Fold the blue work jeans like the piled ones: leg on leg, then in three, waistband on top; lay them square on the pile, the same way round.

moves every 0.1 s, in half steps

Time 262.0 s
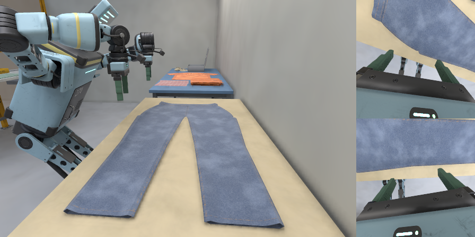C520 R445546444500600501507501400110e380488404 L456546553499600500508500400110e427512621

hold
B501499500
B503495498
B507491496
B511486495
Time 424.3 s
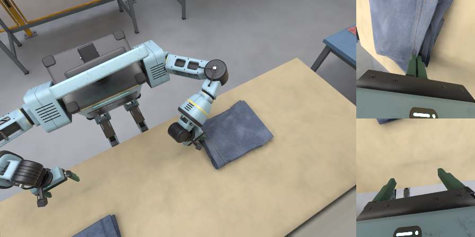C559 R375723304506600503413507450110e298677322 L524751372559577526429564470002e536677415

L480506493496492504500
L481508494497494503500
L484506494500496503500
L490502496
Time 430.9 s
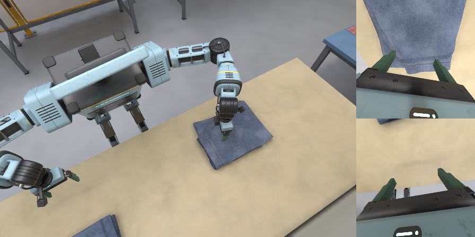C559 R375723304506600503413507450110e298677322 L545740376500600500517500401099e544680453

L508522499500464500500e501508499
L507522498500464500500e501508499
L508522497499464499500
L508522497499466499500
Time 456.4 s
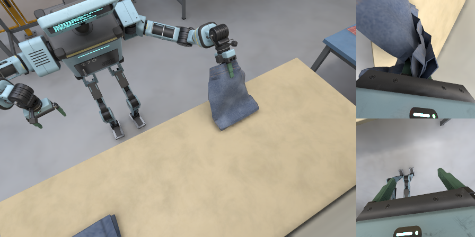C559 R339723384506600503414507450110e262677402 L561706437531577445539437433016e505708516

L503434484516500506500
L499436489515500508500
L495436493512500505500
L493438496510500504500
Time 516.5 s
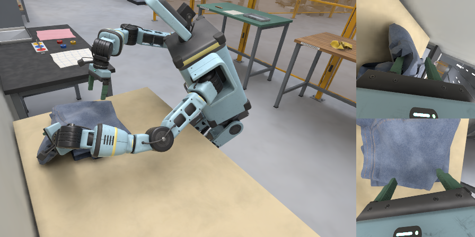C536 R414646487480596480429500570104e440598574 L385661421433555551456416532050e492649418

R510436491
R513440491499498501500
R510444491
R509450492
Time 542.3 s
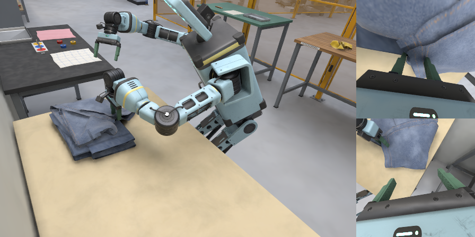C536 R410628552487583446403500524110e464610638 L437672481494600507437491577046e499638434

L493506507499500499490
L494506508
L494508505500500500490
L496508504
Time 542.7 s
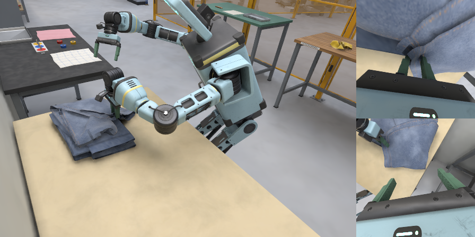C536 R410628552487583446403500524110e464610638 L435672483494600507437491577028e498638435

L499510501
L499510501499500499490
hold
L499510499499500499490
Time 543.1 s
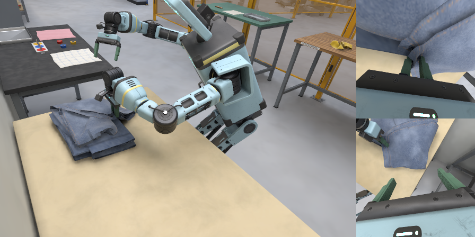C536 R410628552487583446403500524110e464610638 L435672483494600507437491577019e497637436

hold
L500512497500500497494
L502512496500500497494
hold
hold
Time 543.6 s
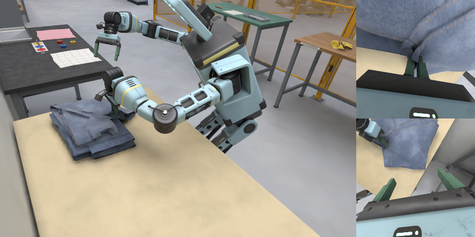C536 R410628552487583446403500524110e464610638 L435671484494600508437490577008e497637436

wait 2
L500506494500498500500
L500500494501498501500
L502492493503500503500
L503486494504500504500
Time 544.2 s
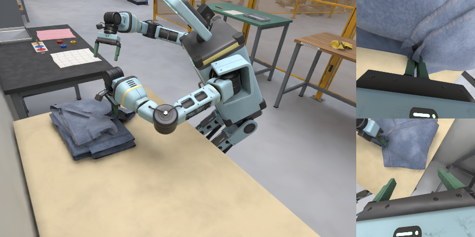C536 R410628552487583446403500524110e464610638 L435670483493599509437489577007e498637435

L502480496506500503500
L500478497507500505500
L500476494508500506500
L502476493510500508500
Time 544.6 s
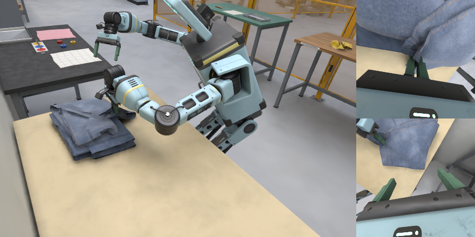C536 R410628552487583446403500524110e464610638 L435666482489598514437482576007e500637432

L503476486511502509500
L504476480512502510500
L506476473512502510500
L506476471514502509500
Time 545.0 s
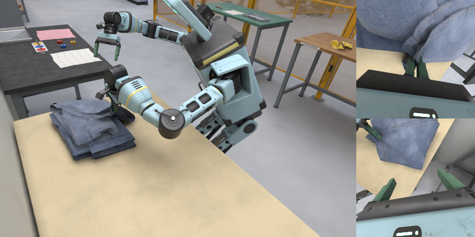C536 R410628552487583446403500524110e464610638 L436661478482596522440471575007e504637426

L504478469515502511500
L503480468515502511500
L503482465514502509500
L500484462512502510500
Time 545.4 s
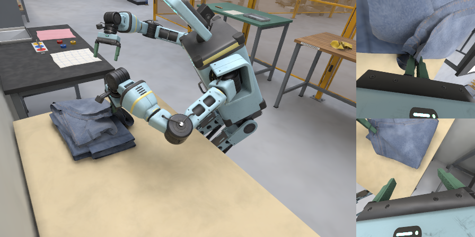C536 R410628552487583446403500524110e464610638 L437656472475591533444459572007e511638420

L499486460512502510500
L498486462514504509500
L495490462514504509500
L492492461511502509500
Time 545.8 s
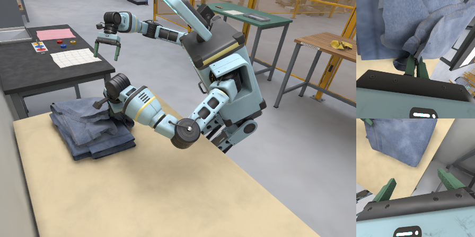C536 R410628552487583446403500524110e464610638 L436654464470586541449450569007e517639415

L490494463510502508500
L490496466510504508500
L490496466510504508500
L489496464508502506500
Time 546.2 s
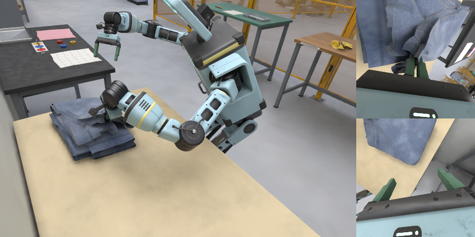C536 R410628552487583446403500524110e464610638 L434653456466581549454441566007e521640413

L489496467507502505500
L487498471507502505500
L487500474507502505500
L490498477506502503500
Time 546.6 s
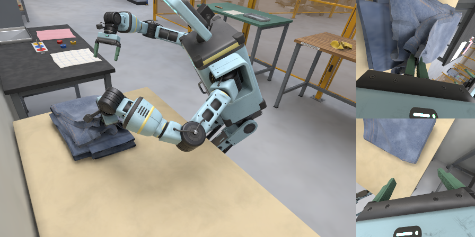C536 R410628552487583446403500524110e464610638 L431653449465577554457436564007e521640413

L496498487503502503500
L499498496
hold
hold
L499500499
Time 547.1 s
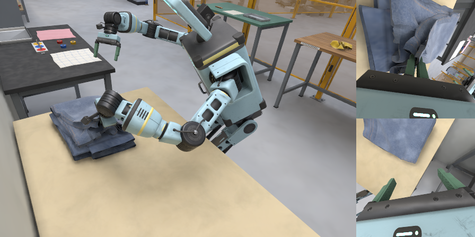C536 R410628552487583446403500524110e464610638 L431652448464576555459435563007e521640413

L495500488501500501500
L491502478504500502500
L487502471506500503500
L485504468507502505500
